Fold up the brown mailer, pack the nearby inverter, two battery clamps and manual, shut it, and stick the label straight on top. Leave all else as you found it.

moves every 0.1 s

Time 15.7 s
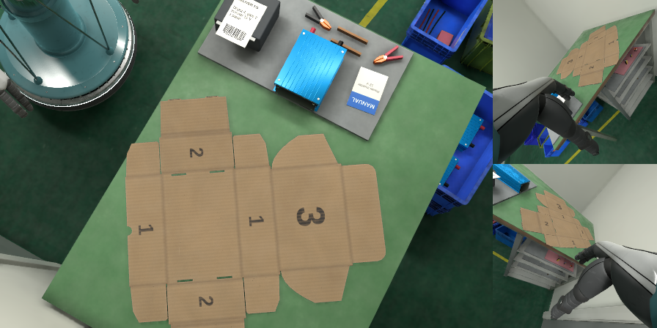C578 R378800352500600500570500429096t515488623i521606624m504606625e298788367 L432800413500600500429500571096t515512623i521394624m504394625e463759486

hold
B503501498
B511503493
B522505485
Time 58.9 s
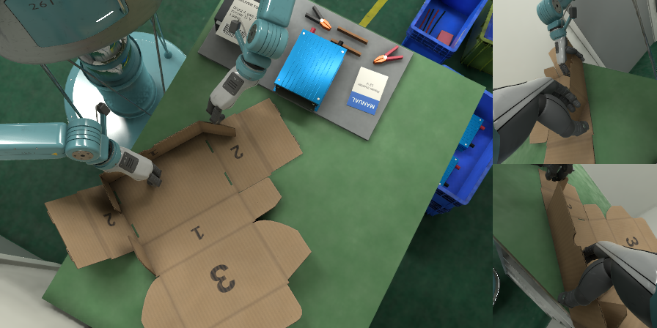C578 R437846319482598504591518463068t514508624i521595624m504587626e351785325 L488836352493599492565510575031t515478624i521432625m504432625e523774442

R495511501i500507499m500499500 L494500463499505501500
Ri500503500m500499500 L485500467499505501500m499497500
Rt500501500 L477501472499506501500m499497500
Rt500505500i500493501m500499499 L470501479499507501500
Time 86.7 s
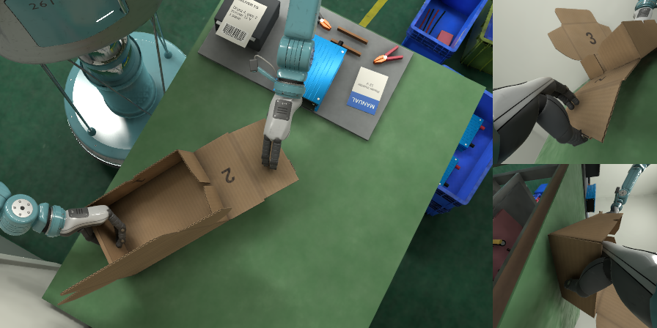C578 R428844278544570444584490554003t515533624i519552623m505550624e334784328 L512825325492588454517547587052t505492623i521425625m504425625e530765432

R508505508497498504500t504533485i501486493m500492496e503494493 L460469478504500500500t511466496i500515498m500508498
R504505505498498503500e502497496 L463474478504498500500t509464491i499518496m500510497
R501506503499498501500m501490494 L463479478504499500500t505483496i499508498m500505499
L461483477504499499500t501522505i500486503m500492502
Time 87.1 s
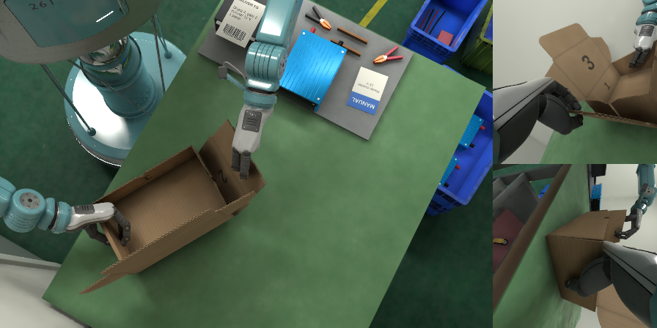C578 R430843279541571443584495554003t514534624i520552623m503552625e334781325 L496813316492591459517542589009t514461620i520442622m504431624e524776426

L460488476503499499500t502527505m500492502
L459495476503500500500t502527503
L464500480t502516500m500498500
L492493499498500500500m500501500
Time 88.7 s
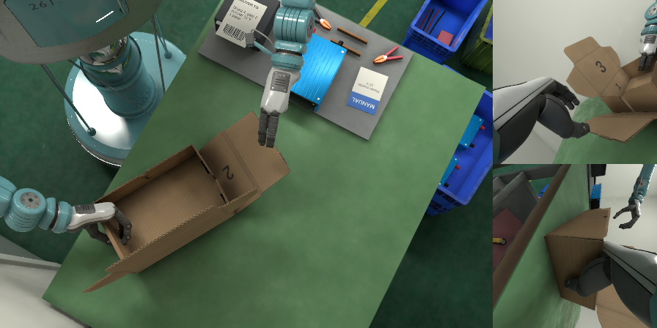C578 R430843279542570443584495554003t515534624i523552623m506552624e335781325 L511809332490583445515556581042t515482625i521425626m504425625e530760445

R499507503498499504500t506532486i496484492 L529530521498499500500
R500507504497499506500 L530541522498499501500t500501500
R499507503497499505500 L521547516497499501500
R498507503499499503500 L509551507497499500500
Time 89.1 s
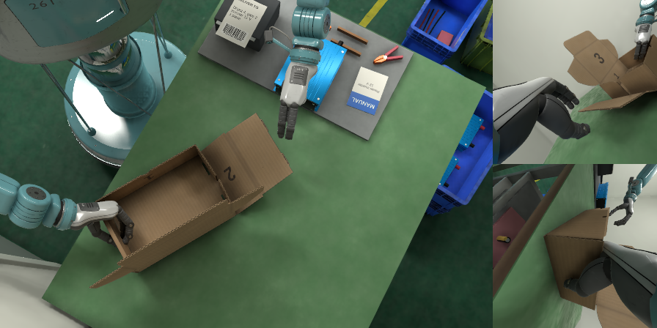C578 R431843279537571440584502554003t516534624i524552623m506552624e335779323 L522824340490580441514560579045t515483625i521423626m504423625e531760445

Ri495483491 L498550500498499500500
R498507503500499501500 L484529490
L474505484499501500500
L472488482500503500500
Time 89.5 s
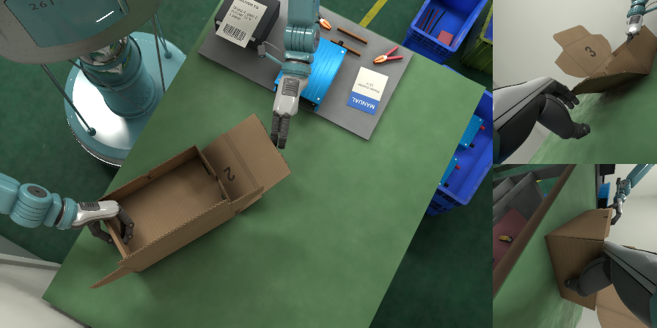C578 R431843279536571439584504554003t515534624i521552623m506552624e335779323 L516837337489578439514562577045t515483625i521423626m504423625e525771441

R498506502 L474480483501505500500
L475476483500506500500
Rt507531485i498484491 L475477483500507499500
L475481483500509498500i501499500
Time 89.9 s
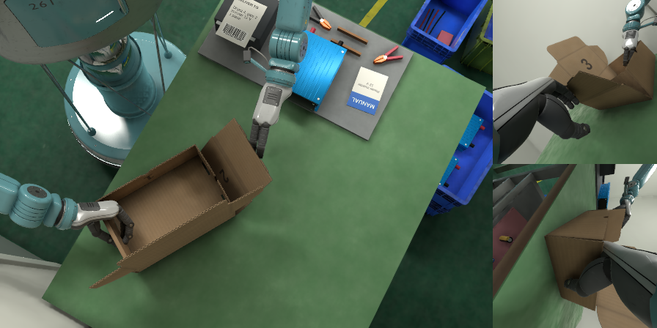C578 R431843279536571440584504554003t516534624i522552623m506552624e335779323 L505828330485579440521562576045t515483625i521423626m504423625e527770438

L477486483500512497500
Ri497483491 L479492483501515495500
L481497483501517493500
L481500483500517492500
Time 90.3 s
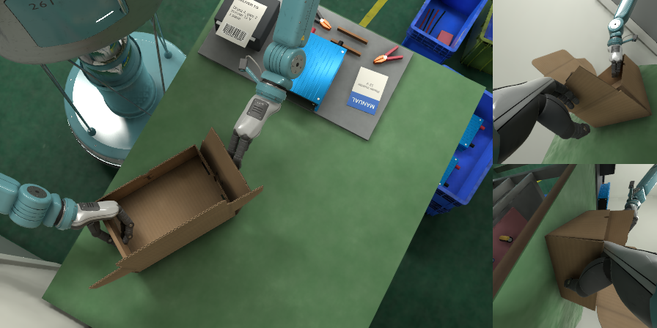C578 R430843279536571440584504554003t515534624i519553623m506552624e335779323 L495824323479580445541559570045t515483625i522423626m504423625e531764425

Rt508531486i501485493m499488493 L481502483500517491500
L480503483499516490500
L480504483498515489500
Ri496482490 L479506484497512487500i500498500
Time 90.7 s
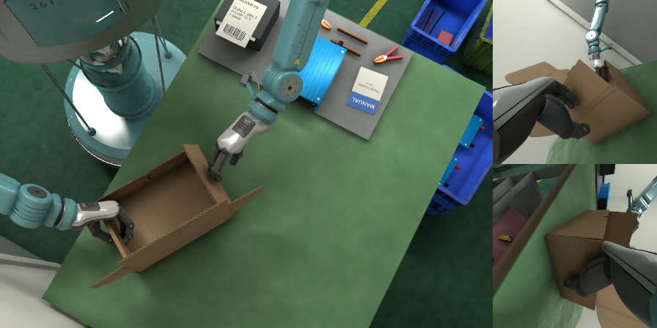C578 R431843279536571439584504554003t517534624i525552623m505552624e335779323 L488825316478583448564552556044t515483625i521426625m504423625e532759410

L478508485496509485500
L479511488495503484500i500494501
Ri498483491 L482511491495497484500i500493501
L489508496497496490500
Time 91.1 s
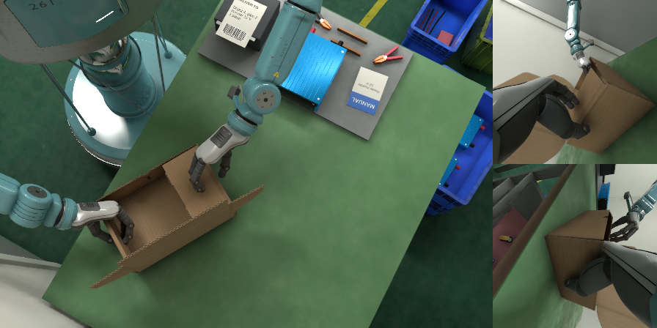C578 R431843279536571439584504554003t516534624i521552623m505552624e335779323 L480828311494582443578539549046t515483625i521422625m504423625e529762404

L496503499499498496500
Ri499484492
Li501500500
L500502499500500499500i501502500m500503500
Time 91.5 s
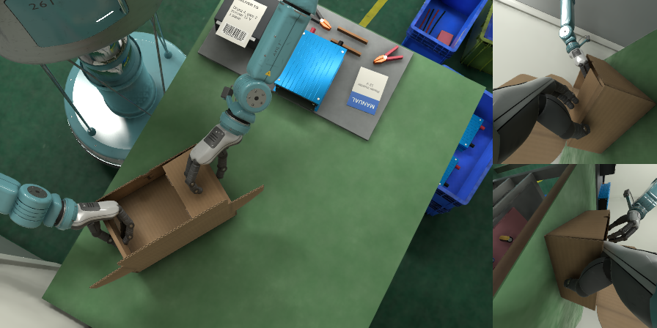C578 R431843279536571439584504555003t516534624i523552623m505552624e335779322 L479829311498582442578537550047t515484625i521420626m504423625e528763405

Ri497482490 L500507499501500496500i500505500m500505500
L499512499503500492500m500505500
L499515499504500490500i500505500m500505500
Ri499484492 L500514499503500489500i500501500m500505500
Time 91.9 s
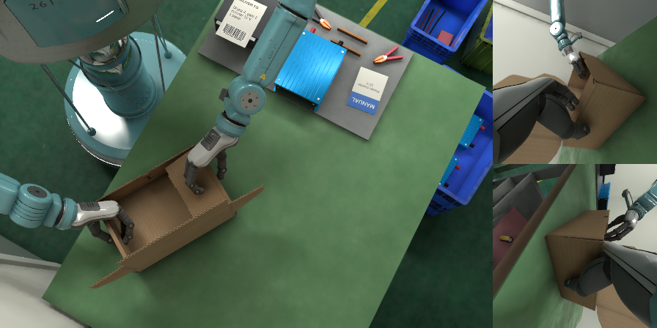C578 R431843279536571440584504554003t516534624i520552623m505552624e335779323 L479833310506583445581528551043t515484625i521423626m504429625e528762401

L500512499504500487500m500505500
L499511499505500486500t500499500i500502500m500501500
Ri498482491m500487493 L499511499505499485500t501493499i500506499m500502499
L500510499505499485500m500501499
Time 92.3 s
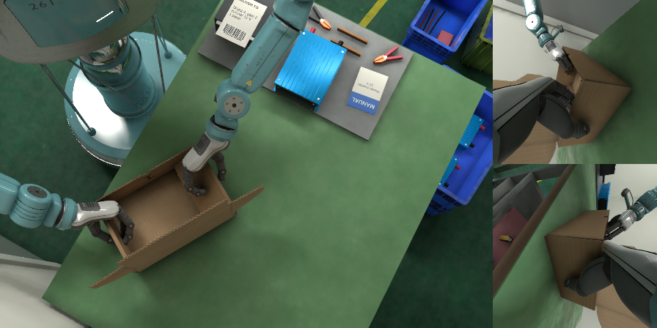C578 R431843279536571439584504554003t516534624i521553623m505552624e335779323 L479837310523583450585508552038t515482624i521425625m504431625e526758393

L501508499505500486500t500493499i500505499m500503499
Rt508531486i501485493 L501508499505500488500i500504500
R498506502 L501508499505500489500t500496500i500504500m500502500
L501507499504500491500t500495500i500505500m500503500
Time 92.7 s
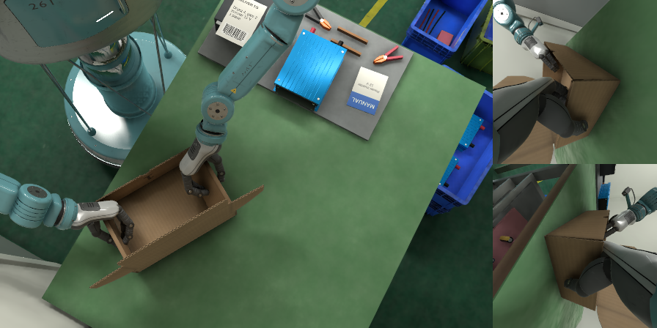C578 R431843279536571440584504555003t516534624i520553623m505552624e336778322 L480840310538581455584489552029t515476624i521429625m504434624e522754385

L502504499500500499500t500494499i500506499m500503500
L503502499497500508500t500492499i500506499m500504500
L505501500495500512500t501491498i500506499m500504499
L505500500494501513500t501491498i500507499m500504499
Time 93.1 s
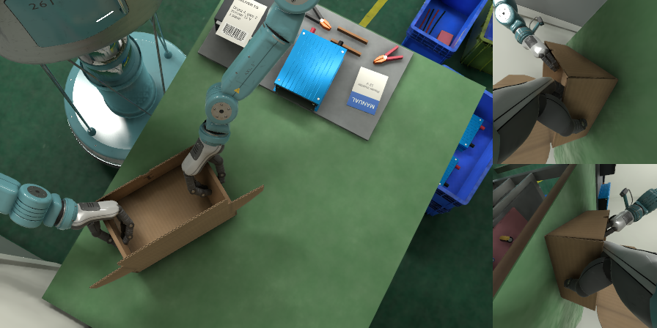C578 R431843279536571440584504555003t516534624i520553623m505552624e335779322 L481841310533582453585496553022t515472624i521434625m504437625e524757389

L504500499494501513500t501490498i500507499m500505499
L505500499494501513500t501490498m500506499
L505501499494501513500t501489498i500508498m500507498
L506501499494501513500t502488497i500509498m500509497
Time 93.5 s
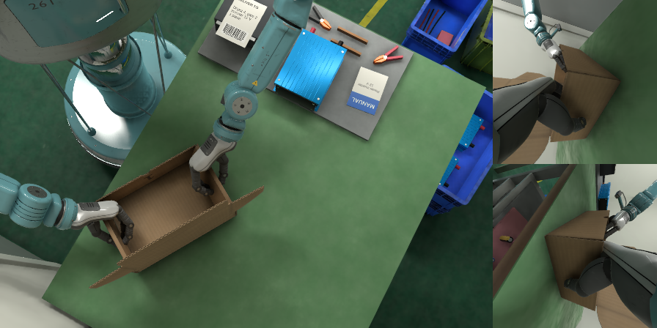C578 R430843279536571439584504554003t516534624i520553623m505552624e335779322 L482841310516582445585517551018t515470623i521436625m504437625e525765399

L506501499494500513500t502487496i500509497m501510496
L506502499495500511500t503486496i499510497m501511496
Ri500484492m500487492 L505502499497499501500
L503501499499498491500t503485496i499511496m500513494
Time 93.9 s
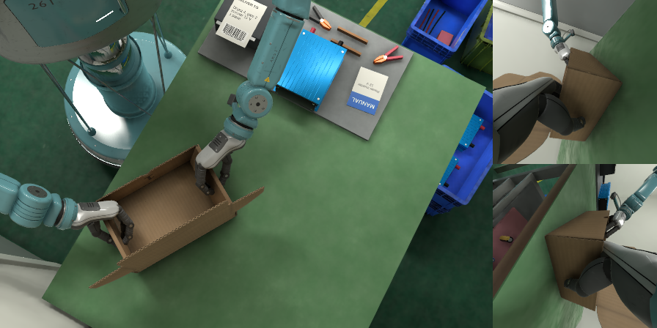C578 R430843279536571439584504554003t516534624i519553623m505552624e336779322 L483841311506580440582530548017t514468623i521436625m505436626e524771405

L502502499500498486500
L503502499500498486500t503484495i500513496m500514494
L503501499500498491500
Ri501485492 L504502499t503482494i499514495m501514494
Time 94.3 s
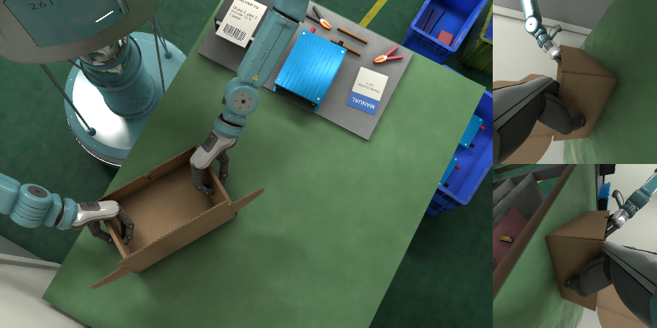C578 R430843280536571440584504554003t515534624i519553623m504552624e336778322 L483841310520578440585517550017t516468623i521436625m504437626e524769403

Lt502481493i499515495
L505502500t502480493m500514493
Ri499483491m501486491 L504502500501499498500t502479492i499516495m500515493
L503502498505499495500
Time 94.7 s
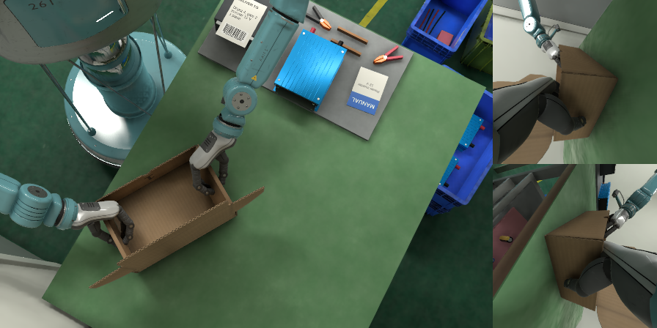C578 R431843279536571439584504554003t516534624i521552623m505552624e336779322 L483841310521578441585515550016t516468623i520437625m504438626e524769403

L502501497508499491500t503477492i499517494m501516493
Rt507530486m499488493 L502501497510499489500t503476491
L502501498510499489500t502474490i500517494
L502502498511499488500t502472489
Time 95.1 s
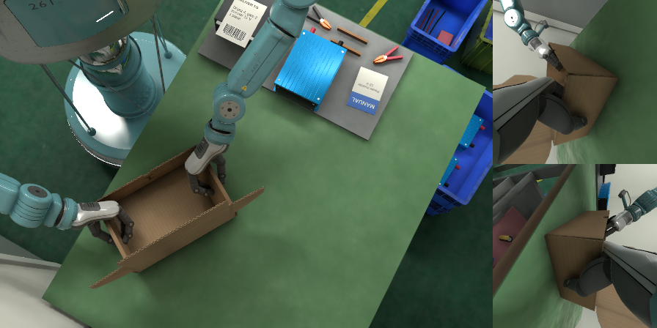C578 R431843279536571439584504554003t517534624i521552623m508552624e336779322 L482841310532581451586496550016t518470624i520438624m504440625e525758391

Rm497490494 L503502498510499489500t501471488i500517494
L504502499504498497500t500469487
L506502501498498506500
L506502501496499510500
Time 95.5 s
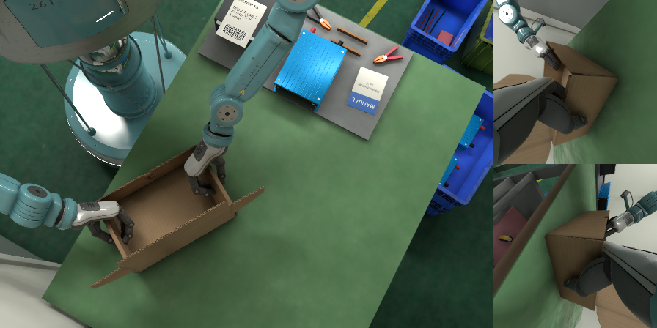C578 R431843279536571439584504554003t517534624i521552623m507552624e336779323 L482841310531583454586496551012t518469624i520440624m504442624e524755387

Rm498488493 L505502501495499511500
L504502500494499511500
L503502500494500512500t500470487i500515495m501514494
Rm496490494 L502502500494500512500
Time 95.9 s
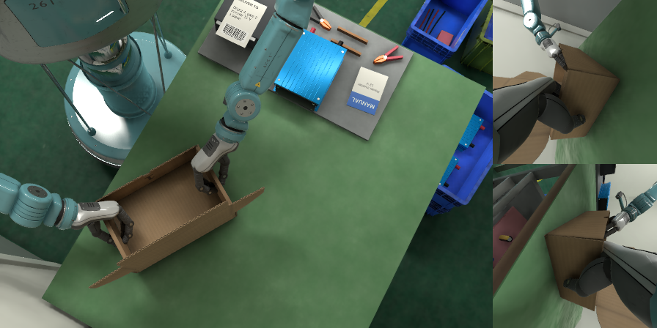C578 R431843279536571439584504554003t517534624i521552623m508552624e336779323 L483841310517583447585515550006t516465623i520444623m505443624e526762397

L502502499494500512500t501472488m500515493
Rt507531486m498488493 L502502499494500512500
Rm502486492 L501502499494500510500
L501501499496499501500
